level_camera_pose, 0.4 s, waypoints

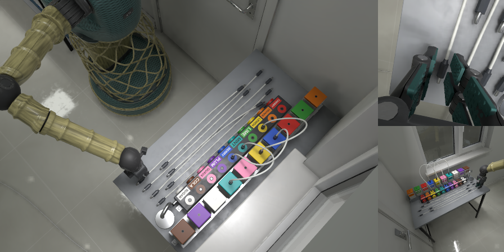R -243 1570 312, 4 100 -3, 71 -5 -70, 22. Base. Camera 1630, -2 95 32, 100 2 0
R439892328504600497571495430022 B500500500

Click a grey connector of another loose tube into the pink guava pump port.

R441902326504600497572495431022
